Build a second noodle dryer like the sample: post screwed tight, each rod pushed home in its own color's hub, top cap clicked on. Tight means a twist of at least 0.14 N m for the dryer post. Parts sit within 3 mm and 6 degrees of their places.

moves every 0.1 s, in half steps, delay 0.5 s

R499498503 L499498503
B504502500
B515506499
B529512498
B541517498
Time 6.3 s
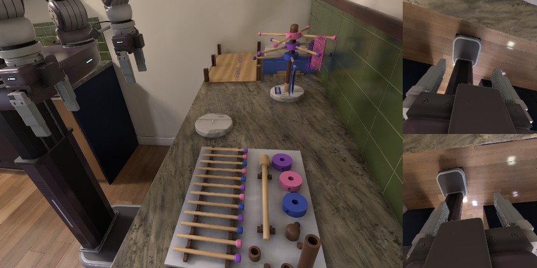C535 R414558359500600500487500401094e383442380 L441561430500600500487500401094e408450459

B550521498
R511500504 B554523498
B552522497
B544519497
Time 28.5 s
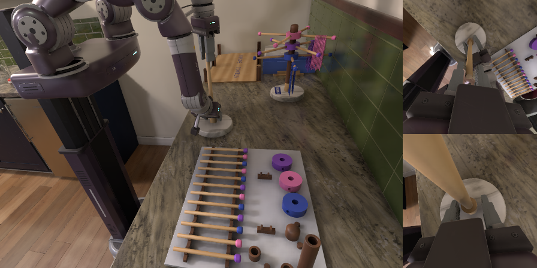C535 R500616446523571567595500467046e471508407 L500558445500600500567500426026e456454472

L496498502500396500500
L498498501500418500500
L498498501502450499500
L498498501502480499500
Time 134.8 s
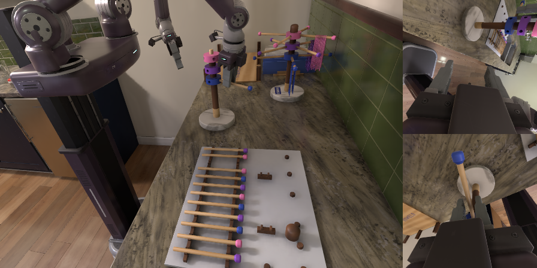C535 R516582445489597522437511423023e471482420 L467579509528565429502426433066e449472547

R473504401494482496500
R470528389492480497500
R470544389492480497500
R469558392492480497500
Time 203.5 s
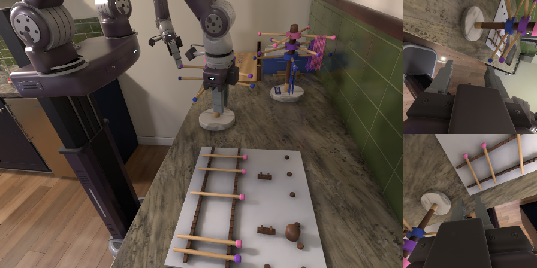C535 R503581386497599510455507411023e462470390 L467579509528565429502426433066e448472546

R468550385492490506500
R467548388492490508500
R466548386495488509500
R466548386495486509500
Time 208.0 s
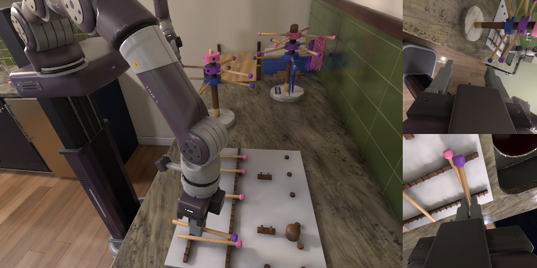C535 R484608327486599496453490412008e459495359 L467579508528565429502426433066e448472546

R497444610503558488500
R498442612505558487500
R498444612508556488500
R500444611511552489500
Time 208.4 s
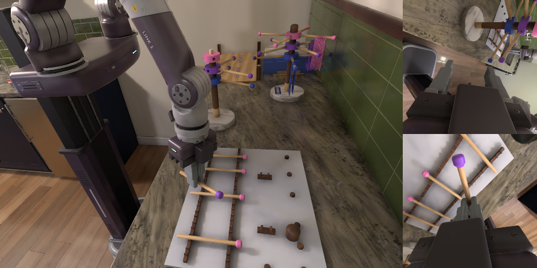C535 R485596350493600495418492444008e457477373 L467579508528565429502426433066e448472546

R498448612511552491500
R499454614515550494500
R498462618517548495500
R499474620518546497500
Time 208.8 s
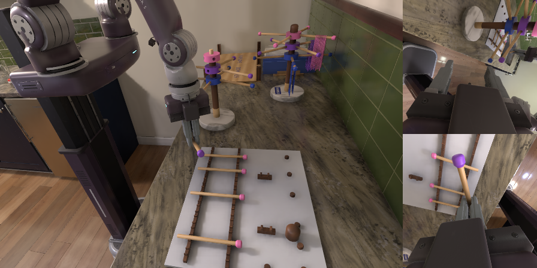C535 R485584374502600497401502483008e452464388 L467579508528565429502426433066e448472546

R499484620519546498500
R502492617520542500500
R504496611520538500500
R510498594516528502500
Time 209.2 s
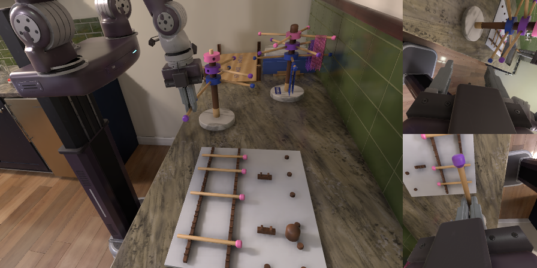C535 R485574397508600502402508520008e446456401 L467579509528565429502426433066e448472546

R514500572512518502500
R514498544507510501500
R509498522
R506498508
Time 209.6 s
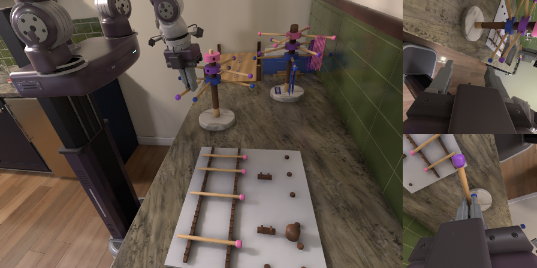C535 R485572422511599510414505551008e444455413 L467579509528565429502426433066e448472546

hold
hold
hold
hold
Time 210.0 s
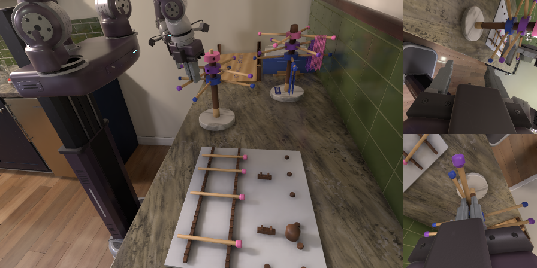C535 R488572436512598515421500561008e446456417 L468579509528565429502426433066e448472546

R498498501
R499496503500504500500
R500496504
R502498506
R505498507
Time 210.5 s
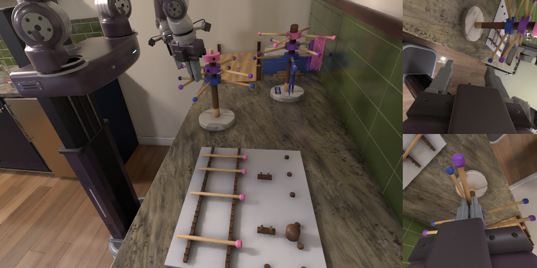C535 R488572436512598515421500561008e446456418 L467579509528565429502426433066e448472546

R505498507
R505498507
R505498507
R505498507
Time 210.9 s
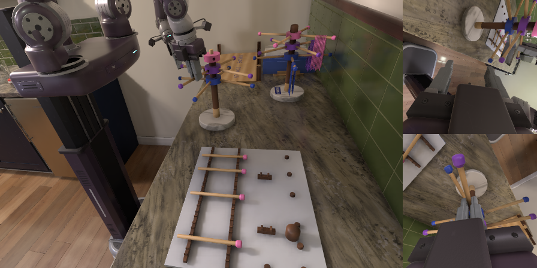C535 R489572437512598515422500563008e447456419 L467579509528565429502426433066e448472546

R506498508
R504498509
R502498506
R501498502
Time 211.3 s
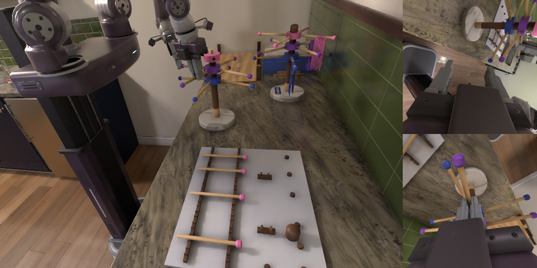C535 R490572439512598515422500563008e448457420 L467579509528565429502426433066e448472546

hold
hold
hold
R504498494502488499500
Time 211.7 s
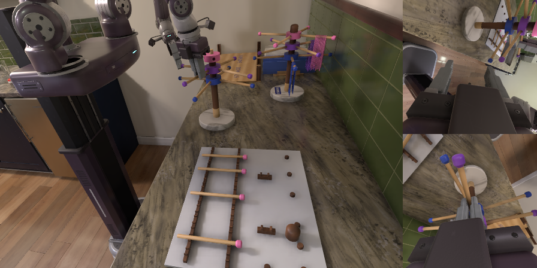C535 R492572441512598515422500563008e448457421 L467579509528565429502426433066e448472546

R511498489502474499500
R520498485500460500500
R528498484499450498500
R530498485501446497500
R529498487501450497500
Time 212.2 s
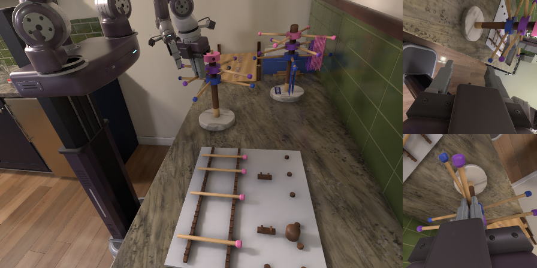C535 R492572441512598515421500562008e449458420 L467579509528565429502426433066e448472546

R525500492502458499500
R518500497504466498500
R512500497506478498500
R506500498506488498500
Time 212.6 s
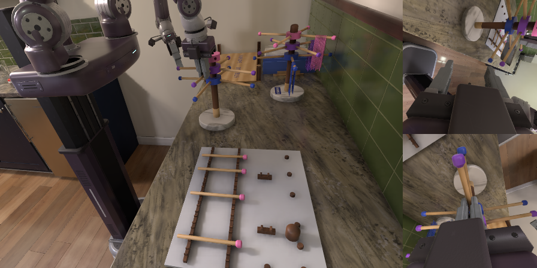C535 R497572439506598518406500534008e453461417 L467579509528565429502426433066e448472546

hold
R497498499502498499500
hold
hold
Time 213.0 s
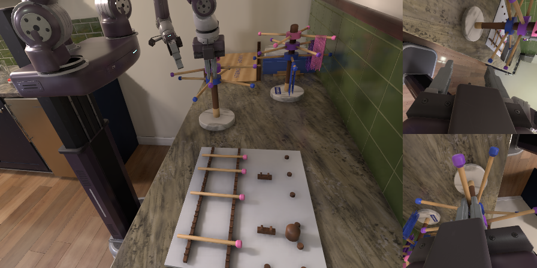C535 R502572438501598521400500505008e457464416 L468579509528565429502426433066e448472546

hold
hold
R497498497
hold
